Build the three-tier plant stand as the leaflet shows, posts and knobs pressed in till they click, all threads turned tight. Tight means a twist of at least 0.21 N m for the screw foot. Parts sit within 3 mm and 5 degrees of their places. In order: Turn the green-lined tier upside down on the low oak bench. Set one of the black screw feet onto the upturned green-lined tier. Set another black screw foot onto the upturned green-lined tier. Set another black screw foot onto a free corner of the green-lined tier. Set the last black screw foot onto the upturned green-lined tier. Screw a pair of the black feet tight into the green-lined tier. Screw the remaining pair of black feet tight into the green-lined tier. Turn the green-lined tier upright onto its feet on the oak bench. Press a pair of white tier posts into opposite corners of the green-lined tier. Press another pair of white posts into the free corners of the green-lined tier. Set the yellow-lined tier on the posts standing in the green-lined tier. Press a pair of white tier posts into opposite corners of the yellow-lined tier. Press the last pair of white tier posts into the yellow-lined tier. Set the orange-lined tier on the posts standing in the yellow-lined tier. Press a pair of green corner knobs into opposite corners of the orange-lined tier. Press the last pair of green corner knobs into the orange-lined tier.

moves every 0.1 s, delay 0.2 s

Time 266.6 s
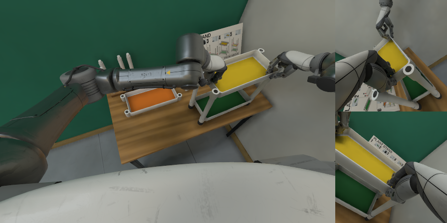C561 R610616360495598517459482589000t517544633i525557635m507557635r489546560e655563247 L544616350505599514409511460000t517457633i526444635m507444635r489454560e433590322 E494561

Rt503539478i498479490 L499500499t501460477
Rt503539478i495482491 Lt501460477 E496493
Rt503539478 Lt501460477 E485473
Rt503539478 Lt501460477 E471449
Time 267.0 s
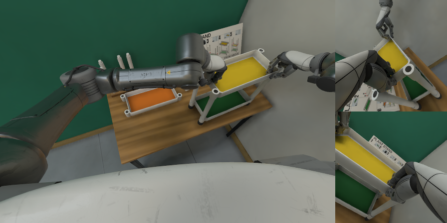C561 R610616361495598517459482589000t517544633i526557635m507557635r489546560e655563247 L544616350505599514409510459000t517457633i526444635m507444635r489454560e433590322 E494561

Rt502539478i496481490m497475482 Lt501460477 E462434
Rt502539478 Lt501460477 E466442
Rt502539478i496481491 Lt501460477
Rt502539478i494483492 Lt501460477
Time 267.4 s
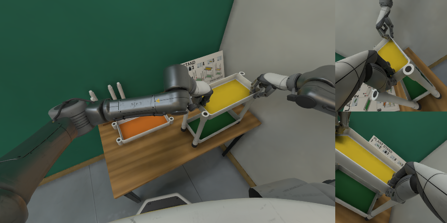C549 R594620370493598517448482583000t517544633i528557635m507557635r489546560e652567264 L529620351503599514415510448000t517457633i526444635m507444635r489454560e423594309 E487548

Rt502539478 Lt501460477
Rt502539478i495481491 Lt501460477
Rt502539478i493483492 Lt501460477
Rt503539478 Lt501460477
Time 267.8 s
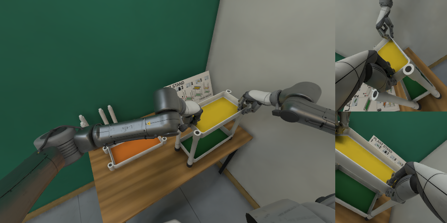C545 R589621373492598516445482581000t517544633i529557635m507557635r489546560e651568268 L525621351503599514417510445000t517457633i526444635m507444635r489454560e420595306 E485545

Rt503539478 Lt501460477
R500503499t501521491i496491496m498486492 Lt499478491i497511495m498512493
R500503499499501500500t500499500i501500500m500499500 Lt500499500i500501500m500501500
Rm502500500 Lt500501500i500499500m501500500
R500503499500500500500i501501500m504500500 Lm501499500
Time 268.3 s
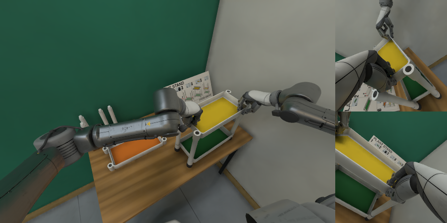C545 R588621373492598516445482581000t517543633i527557635m503557635r489546560e650568269 L525621351503599514417510445000t517458634i526443635m506443635r489454560e420595306 E485545

R500501498t500500499i501500499m501500499 Lt500500499i500499499
Ri501501499m500501499 L499499498500499500500t500500499m500499499
R499492498t499496499i501505499m501505499 L499493498t499504499i500495499m500495499r500500501
R499482499t499491501i499510500m500510500r500498505 L500483498500500500500t499508500i500490500m500489499r500502505
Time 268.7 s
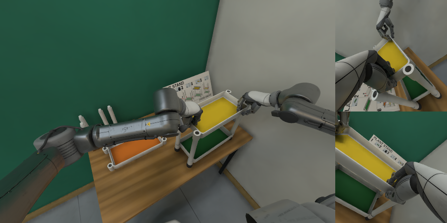C545 R589622372492598516445482582002t517541633i530559635m507559635r489546560e650568268 L524621351503599514417510445002t517460634i527441635m508441636r489454560e420595305 E485545

R496474503t498490501i498510500m500510500r500497507 L497472500t498509501i499489501m499489500r500501506
R490473510499499500500t499494501i498506501m500506501r500497507 L492466503t499505501i499493501m499493500r500501506
R481478522498499499500i497502501r500499506 L485465508r500501506
R472485535498498499500r500500504e487497549 L478466513
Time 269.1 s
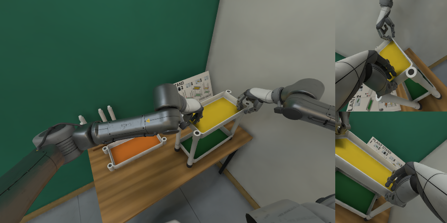C545 R587615374492598516445482581021t516532634i528569635m507569635r489544566e650562271 L524613351503599514417510445021t516468634i526431635m507431635r489455565e419590308 E485545

R467490541498498499500e481513555 L476470514m500501500r500501503
R467492539498498499500r500500502 L481477510
R473494532r500500501 L488485505r500500501
R480495523500499499500
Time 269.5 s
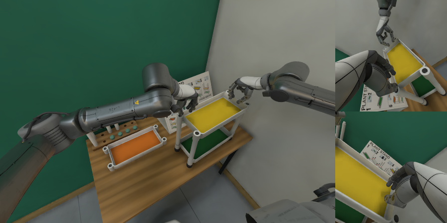C545 R577610387493599512443486581023t515531634i526570636m507570635r489543570e644565290 L516602356503599514417510445022t515468634i526430635m507430635r489457571e413582309 E485545

R488496513
R494497505
R498499500500500500500
R499499498
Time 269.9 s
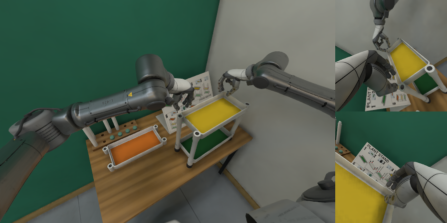C545 R570609396494599511441488580023t515531634i526570636m507570635r489543571e639569299 L514599357503599514417510445022t515468634i526430635m507431635r489456571e412581309 E485545

R499499498
B499504500
B495516500
B490531500
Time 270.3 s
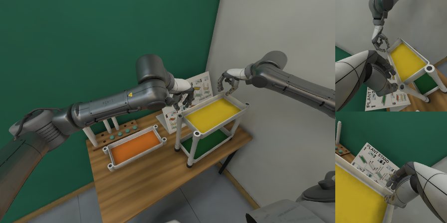C545 R569609396494599511441488580023t515531634i526570636m507570635r489543571e638569299 L514599357502599514417510445022t515468634i526430635m507431635r489456571e412581309 E485545

B486544500
B484548500
B485545500
B489533500
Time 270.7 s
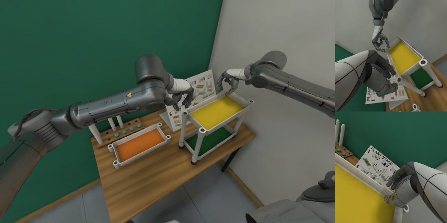C545 R568609395494599511441488580023t515531634i526570636m507570635r489543571e636569297 L513599356502599514417510445022t515468634i526430635m507431635r489456571e409581307 E485545

B495516500
hold
hold
hold
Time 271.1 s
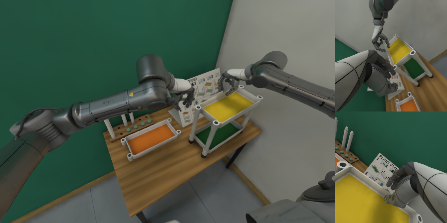C545 R570608397495599511441488580023t515531634i526570636m507570635r489543571e641570300 L515599358503599515417511445022t515468634i526430635m507431635r489456571e415581311 E485545

hold
hold
hold
hold
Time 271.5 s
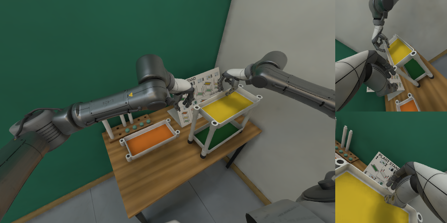C545 R569609396494599511441488580023t515531634i526570636m507570635r489543571e639569299 L514599357502599514417510445022t515468634i526430635m507431635r489456571e412581309 E485545

hold
hold
hold
R489497498500497501500t500499500i500502500m500502500 L489502501501497501500t500502500i500498500m500498500
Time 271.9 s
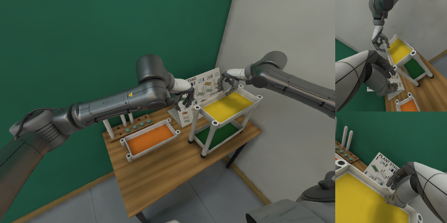C545 R569609396494599511441488580023t515531634i526570636m507570635r489543571e639570299 L514599357502599514417510445022t515468634i526430635m507431635r489456571e412581309 E485545

R477496499501494502500 L479506505501494503500
R464496500501491503500 L467511509502491505500i500499500
R455495500501489504500t500499500 L460514511503489506500
R448494500501487505500 L454516512503487506500
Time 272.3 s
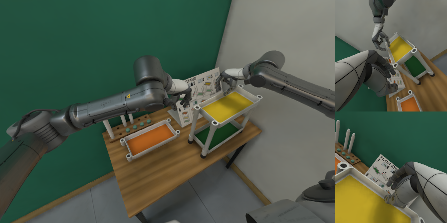C545 R564608396492599511437487577025t515530634i526571636m507572635r489543571e636572303 L508601359499599515420508441025t515470634i526428635m507429635r489456571e408582308 E485545

R445493500502486506500 L451516513503486507500
R444493500502486506500 L449517514503486508500
R444494500502486506500 L449517515503486507500
R444495500501485505500 L449516515503488507500
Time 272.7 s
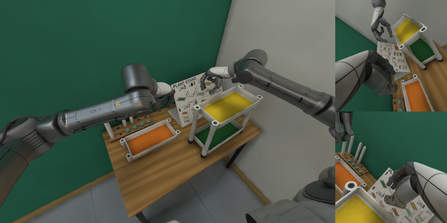C545 R542606396483598510425480564026t515530634i526572636m507572635r489543571e627578313 L489608364487598518432504427026t515470634i526429635m507429635r489456571e399584302 E485545

R443495501502485505500 L449515515503490506500
R443496502503485504500 L448515515503492506500
R443500502504485503500 L448515515502495505500
R444502503505485501500 L448514515502497504500e475497483
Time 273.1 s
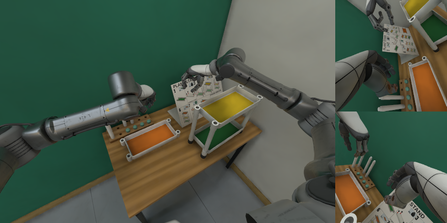C545 R519605396474596507415474546026t515530634i526572636m507572635r489543571e613584324 L468615370475595518444501417026t515470634i526429635m507429635r489456571e390586296 E485545

R443505504505485500500 L448512516502499503500
R443507505507485499500 L447511516501502502500
R444510505508485498500 L446511516501504501500
R445513506510485496500 L446511516501506501500
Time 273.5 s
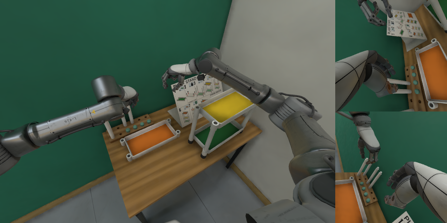C545 R496606398472596507408471525026t515530634i526572636m507572635r489543571e595586335 L447620377470593519447500415026t515470634i526429635m507429635r489456571e380584288 E485545

R446515507511485495500 L447510516501507501500
R448517508511485494500 L447509516500508500500
R451519509512486493500 L448509516500508500500
R453520509513486492500 L452509514501508500500
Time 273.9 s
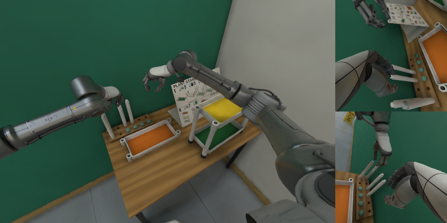C545 R474612401475596514403475501026t515530634i526572636m507572635r489543571e574586342 L425625384470593522440500420026t515470634i526429635m507429635r489456571e372581281 E485545

R454520508513487492500 L461511511501506500500
R454520508512487493500 L477514507500504500500
R456521509512487493500 L492515502
R461521508511488493500 L500510499
